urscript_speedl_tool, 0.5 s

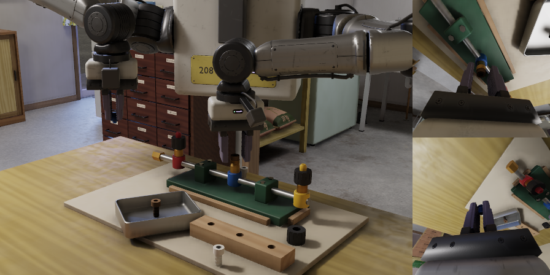R -182 261 1023, 0 100 0, 100 0 8, 10. L 53 318 937, 0 100 0, -99 0 -11, 30. Base. Camera 417, 0 29 96, 100 0 0

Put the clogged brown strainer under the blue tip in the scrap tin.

speedl(in_tool([0.000, 0.000, 0.000, 0.00, 0.00, 0.00]), a=5) # right
rq_move(230) # right
speedl(in_tool([0.000, 0.000, 0.001, 0.00, 0.00, 0.00]), a=5) # left
rq_move(218) # left
set_base([0.000, 0.000, 0.000])
